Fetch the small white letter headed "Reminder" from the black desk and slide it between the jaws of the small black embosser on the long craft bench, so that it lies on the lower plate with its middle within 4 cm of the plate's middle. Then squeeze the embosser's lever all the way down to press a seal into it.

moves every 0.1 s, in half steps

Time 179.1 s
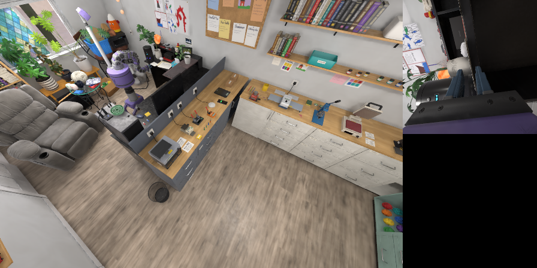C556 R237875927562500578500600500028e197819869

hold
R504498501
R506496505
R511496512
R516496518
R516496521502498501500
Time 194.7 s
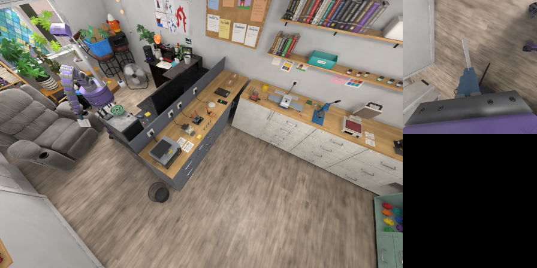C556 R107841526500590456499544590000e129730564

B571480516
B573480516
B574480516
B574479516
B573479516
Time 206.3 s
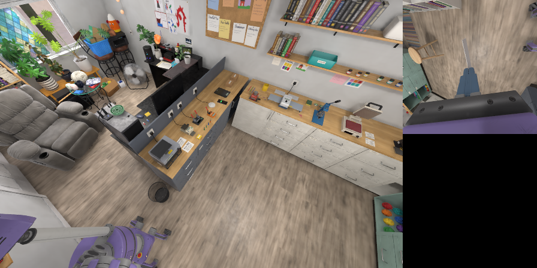C556 R445841161542590486415544529000e417730195

B521503506
B524503507
B527504507
B531504508
B534505509
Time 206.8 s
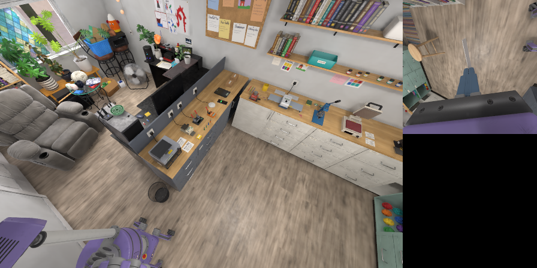C556 R460841161542590487414544527000e431730194

B537505510
B540506511
B543507512
B545507512
B549507513
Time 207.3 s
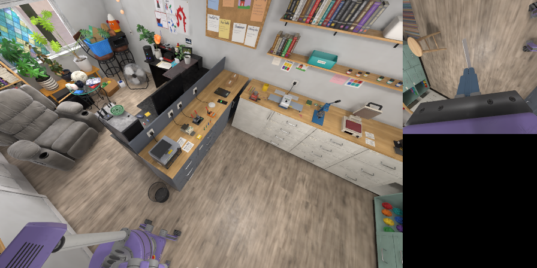C556 R484841163542590488413544524000e454730195

B552507514
B554508514
B556509515
B558509516
B561509517
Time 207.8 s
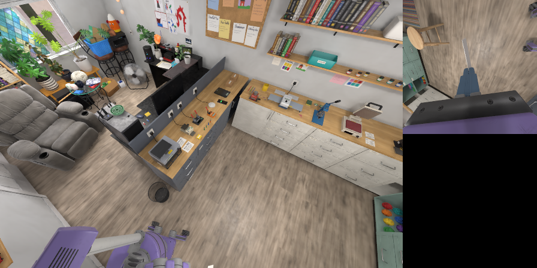C556 R515841167543590491412544519000e484730197

B563509517
B565510517
B567510518
B569511519
B570511519
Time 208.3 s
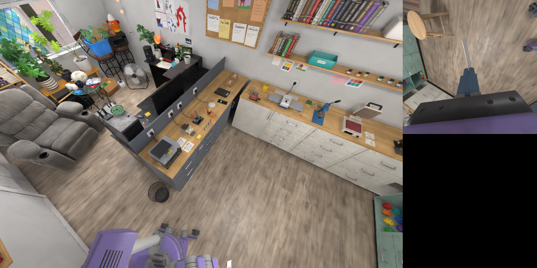C556 R553841174544590494411544513000e519730201

B571511519
B572511520
B572511520
B573511520
B575512520
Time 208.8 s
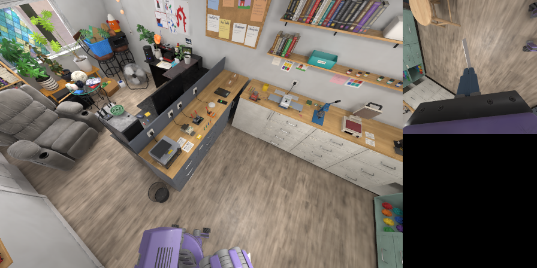C556 R594841184544590497410544506000e558730210

B575512520
B576512520
B576511520
B575511520
B574512521
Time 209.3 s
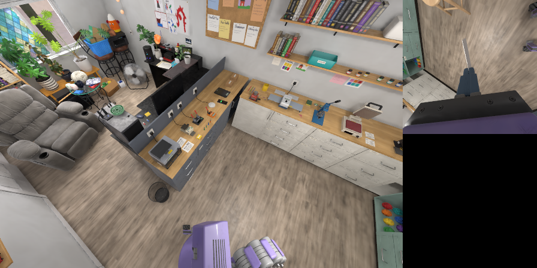C556 R636841198544590500410544499000e598730221

B574512520
B574511520
B574511520
B572511520
B571511519
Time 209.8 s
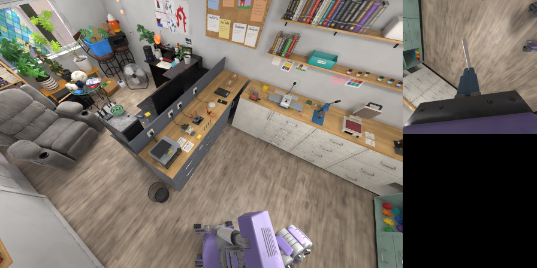C556 R675841215544590504411544492000e636730235

B570511519
B569511518
B568510518
B566510518
B564510518
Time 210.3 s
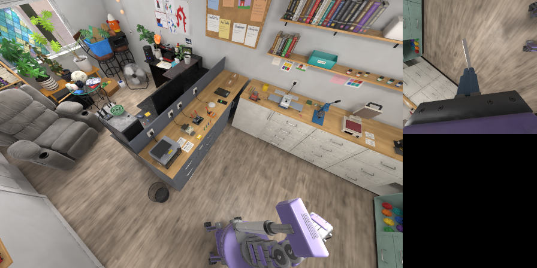C556 R711841234543590507411544486000e670730250

B562510517
B559509516
B557508515
B555508515
B553508514
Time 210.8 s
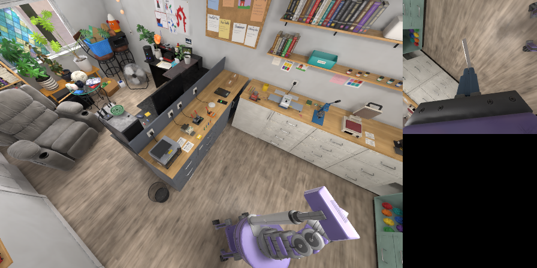C556 R740841252543590509412544480000e699730266

B550508514
B547507513
B544506512
B541506511
B538506510
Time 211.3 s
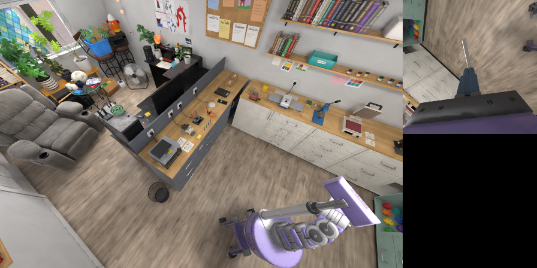C556 R763841267542590512413544476000e721730279

B535505509
B532504509
B528504508
B525504507
B522503506
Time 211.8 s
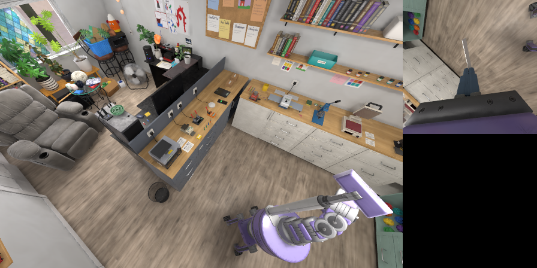C556 R777841278542590513414544474000e735730289

B518502505
B514502504
B511502503
B508501502
hold
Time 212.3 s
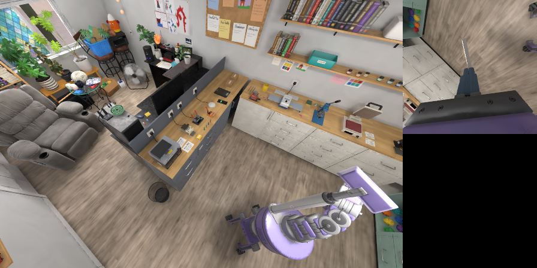C556 R783841283542590513415544472000e741730293

hold
hold
B501500500
B503498501
B507496503
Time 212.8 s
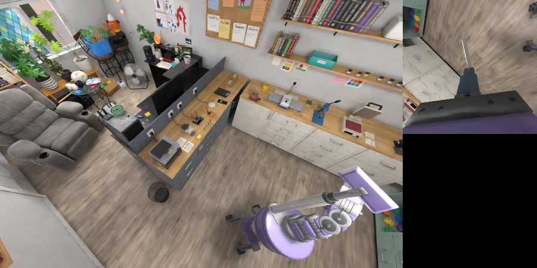C556 R784841283542590513415544472000e741730293

B511493504
B514491505
B517489506
B521487507
B524484508
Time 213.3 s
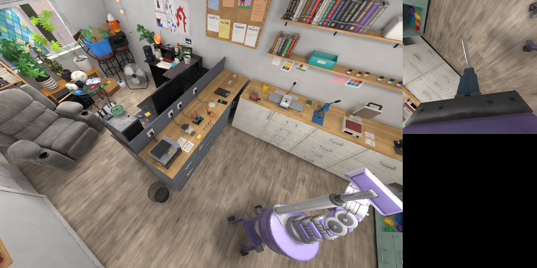C556 R792841283542590514415544470000e750730292

B528482510
B531481511
B534479512
B537477513
B540475514
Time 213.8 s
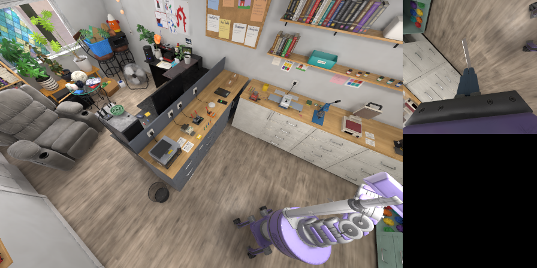C556 R811841284541590516417544467000e768730290

B542474515
B545472515
B548471516
B550469517
B552468518
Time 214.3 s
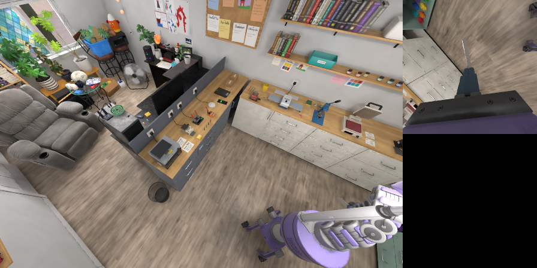C556 R837841286540590519419544462000e794730290

B554466519
B556465520
B558465520
B560464521
B561463521
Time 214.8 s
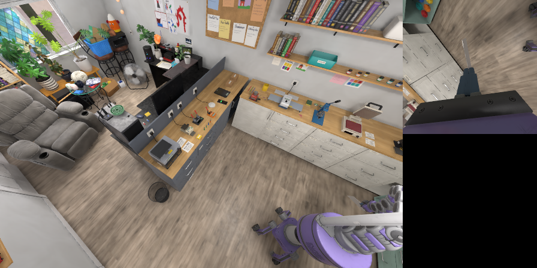C556 R869841291538590522422544456000e825730292

B562461522
B562461522
B564461522
B564461522
B564461522
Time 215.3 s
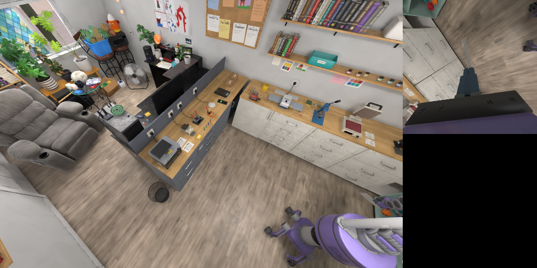C556 R904841299536590525426544449000e860730297

B564461523
B564461522
B564461522
B564461522
B563461522
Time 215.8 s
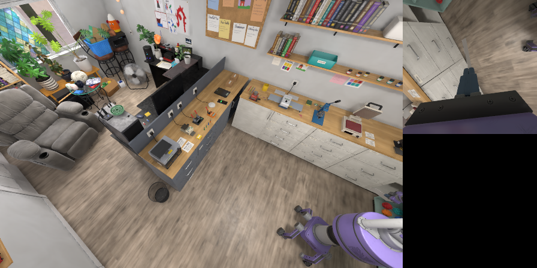C556 R938841311534590528430544443000e895730305

B561462521
B560463521
B559464521
B558465520
B556465519
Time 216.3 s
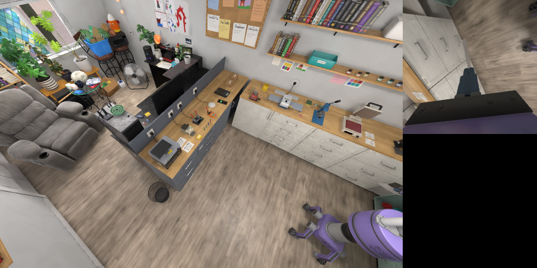C556 R970841324532590530435544438000e927730315

B555466519
B553467519
B550469518
B547471516
B545472515
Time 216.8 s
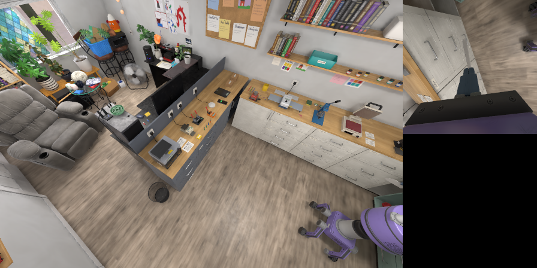C556 R997841337530590532439544434000e954730325

B543473515
B540475514
B537477513
B534479512
B531481511
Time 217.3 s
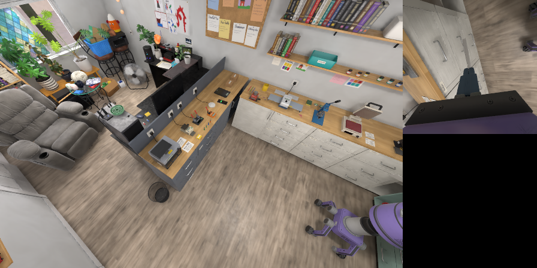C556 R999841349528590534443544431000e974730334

B528483510
B524485509
B521487507
B518488506
B514491505
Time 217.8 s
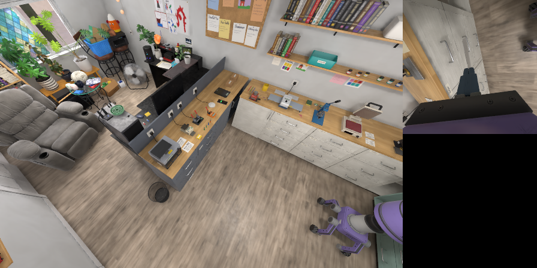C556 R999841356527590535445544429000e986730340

B510493504
B507496502
B504498501
hold
hold
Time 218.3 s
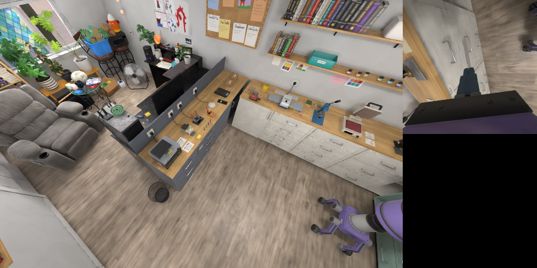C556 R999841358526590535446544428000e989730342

hold
hold
hold
R502486499502500499500
R504472502503500498500
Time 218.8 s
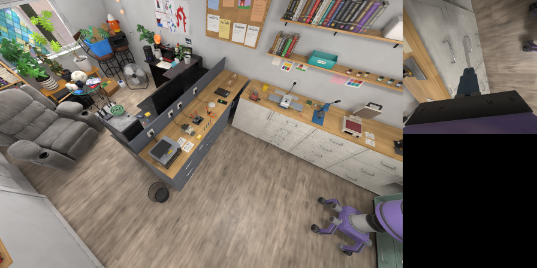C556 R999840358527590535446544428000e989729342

R506450508505500496500
R511434512506500495500
R517426520511498492500
R522428529516498491500
R525448536520496487500
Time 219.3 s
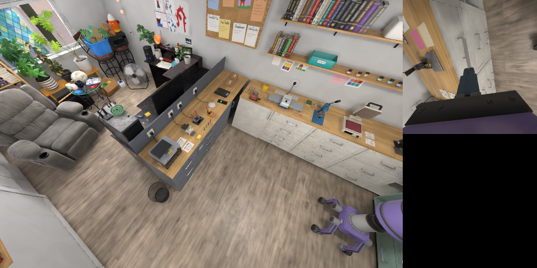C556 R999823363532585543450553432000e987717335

R533468543525496484500
R537486549526496481500
R540498553529494478500
R540506553532494479500
R539506551532494479500
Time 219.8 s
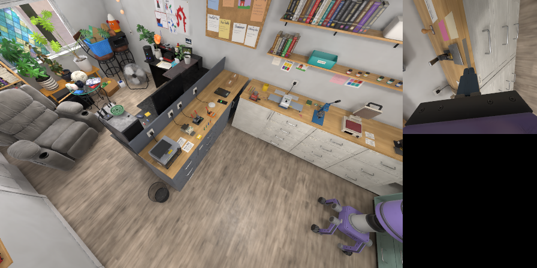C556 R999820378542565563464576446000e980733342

R539510548532494479500
R536514548533492480500
R534520545534492482500
R534520542531494482500
R531518534528494484500e573558507
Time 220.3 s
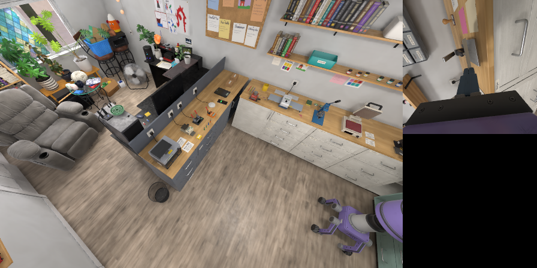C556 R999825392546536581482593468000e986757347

R523514528525494486500e575546503
R520508520519496488500
R509508508511498494500
R502500503
R502498499503500498500
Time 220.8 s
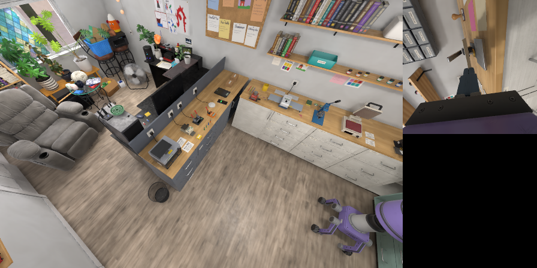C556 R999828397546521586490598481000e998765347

hold
R499498498
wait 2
R499498498
hold
R499498498
R499498498
hold
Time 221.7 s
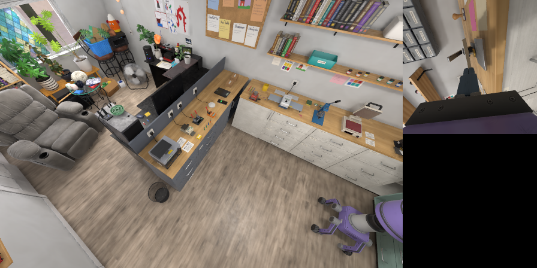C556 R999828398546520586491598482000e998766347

hold
R500504500
R502516503
R506530508e534518499
R510538513e549522498
R513534518498498501500
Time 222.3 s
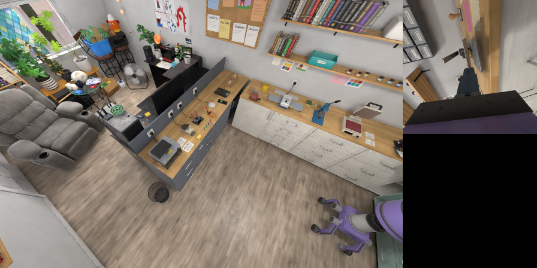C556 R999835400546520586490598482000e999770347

R515524524
R515512524500500500500
R516504525
R515498526
R515498524
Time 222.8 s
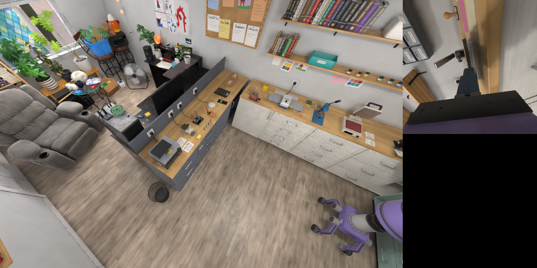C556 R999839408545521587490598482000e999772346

R515498526
R516498525
R514498522
R511498522
R509500516
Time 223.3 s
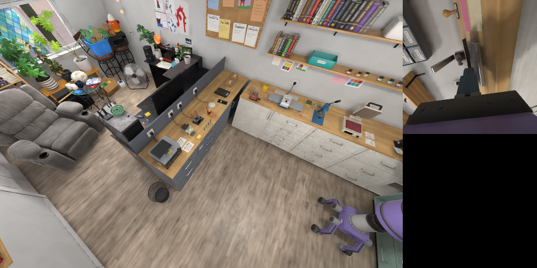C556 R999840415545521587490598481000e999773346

R506500508
hold
hold
R499496498
hold
R499496498500500500540
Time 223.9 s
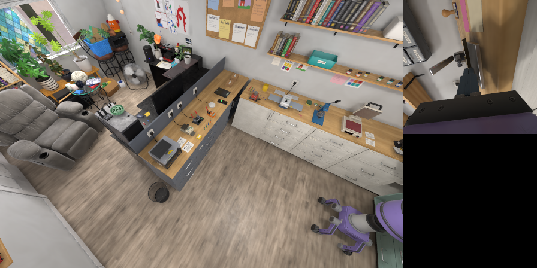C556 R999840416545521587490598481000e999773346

R499496498500500500540
R499496498500500500540
R499496498500500500533
R499496498
hold
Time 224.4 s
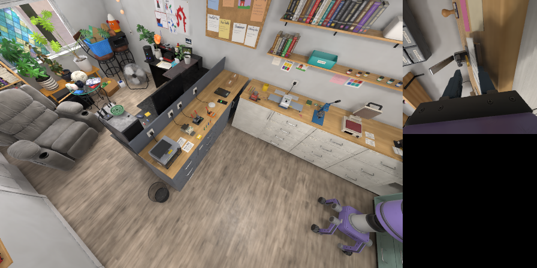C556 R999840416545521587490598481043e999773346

hold
hold
hold
R499498498497500502500
R500498500492500506500
R500498503484500509500
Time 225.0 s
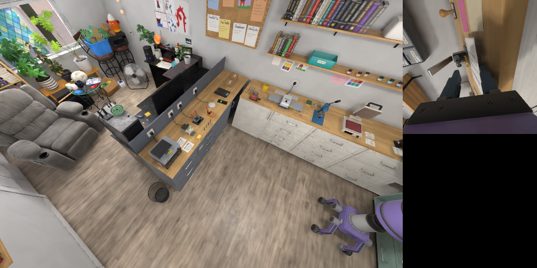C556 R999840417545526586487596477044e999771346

R500500503478500511500
R501498504472500513500
R501498504471500514500
R500500503470500517500
R499504498470500517500
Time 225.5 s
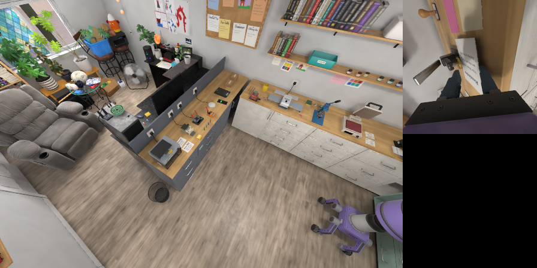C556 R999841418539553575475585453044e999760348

R498500497471498514500
R497500492472500513500
R497500482478500511500
R492498479483500508500
R488498481489500506500
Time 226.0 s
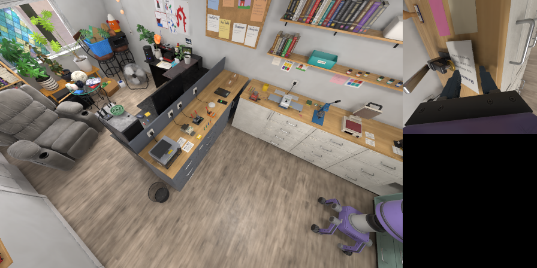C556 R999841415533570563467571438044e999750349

R489500486
R494502492497500502500
R498498497
hold
hold
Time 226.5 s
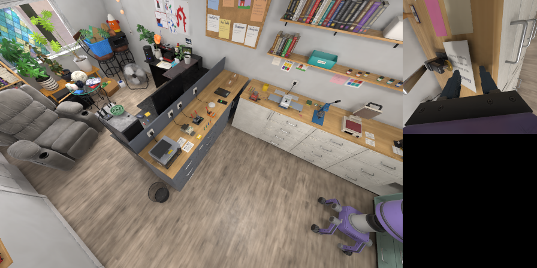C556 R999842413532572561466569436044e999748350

R498490497500504500493
R496480495497508502481
R498464494492512503500
R499452496492514503481
R498456501494510502500
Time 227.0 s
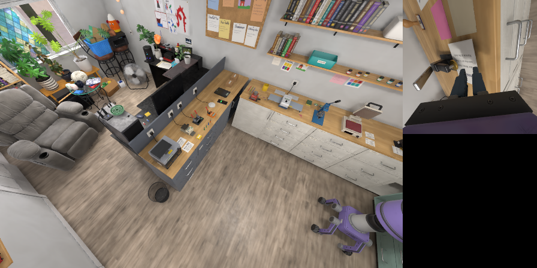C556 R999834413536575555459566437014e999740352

R501470502496506501500
R504478502497504502500
R502478503
R504476502497504500500
R504476502497504500500
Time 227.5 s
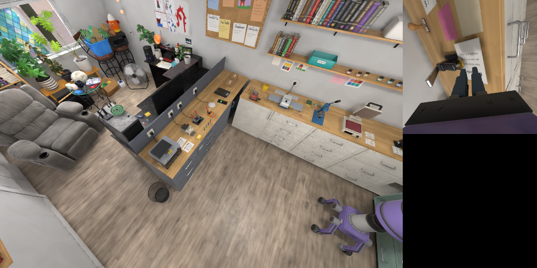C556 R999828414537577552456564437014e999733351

R504474505
R504476502498502501500
R507472502496504501493
R509464508496504501500
R509454516494502502500
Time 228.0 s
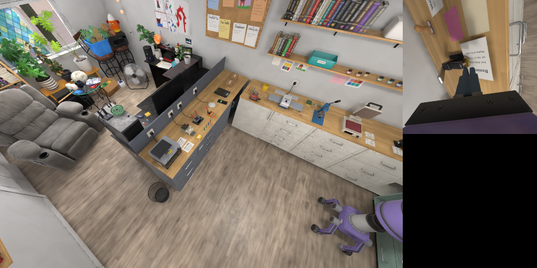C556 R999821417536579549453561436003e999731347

R512448519494500502500
R514446525497500502500
R523438538497500502500
R527448545494500502495
R527468552494500502500
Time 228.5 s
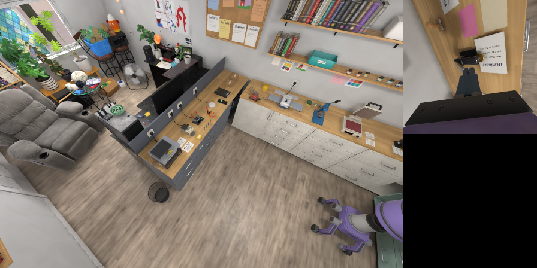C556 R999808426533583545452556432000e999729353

R527488552
R525500546498500501500
R520502533e503560540
R511502522
R504500512
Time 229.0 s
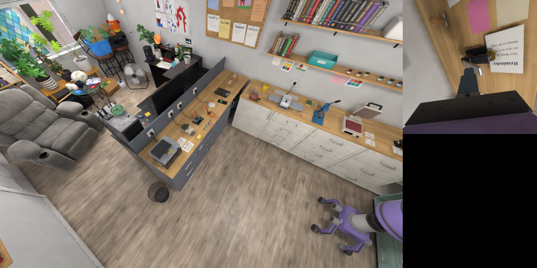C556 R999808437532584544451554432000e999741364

hold
hold
hold
hold
R502496496
R504496495
